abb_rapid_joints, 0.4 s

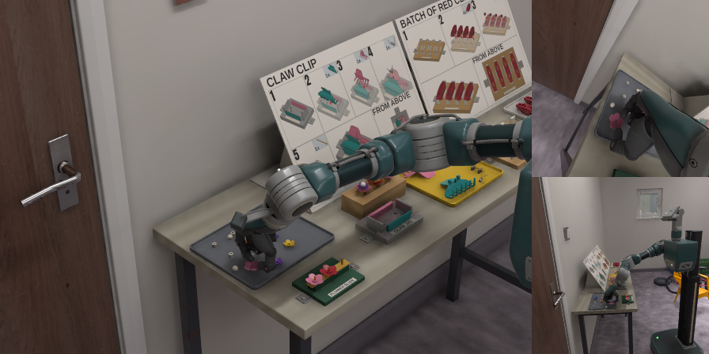R joints 70 6 -80 81 37 -94 89, 580 109 23, -9 4 -100, 95 -31 -10, 11, tips 17 28 106, 18 63 108, 7 43 70, -10 41 63, -21 39 57. Torso joints 628. Camera -207 1178 1056, 49 -69 -53, -82 -57 -2
MoveAbsJ [69.5,5.8,-80.2,81.4,37.0,-93.7,89.3], vmax, fine, tool0;
g_MoveTo 10.5;
Set_thumb [17.3,27.6,106.5];
Set_index [17.7,63.1,108.0];
Set_middle [6.7,43.2,70.4];
Set_ring [-9.6,40.8,62.6];
Set_little [-21.3,39.2,56.6];
Set_torso [628.3];

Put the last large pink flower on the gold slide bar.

MoveAbsJ [70.4,6.8,-79.1,85.0,37.6,-98.2,91.3], vmax, fine, tool0;
g_MoveTo 8.3;
Set_thumb [17.2,29.0,106.0];
Set_index [17.8,60.6,106.8];
Set_middle [6.7,43.2,70.3];
Set_ring [-9.7,40.9,62.5];
Set_little [-21.1,39.2,56.5];
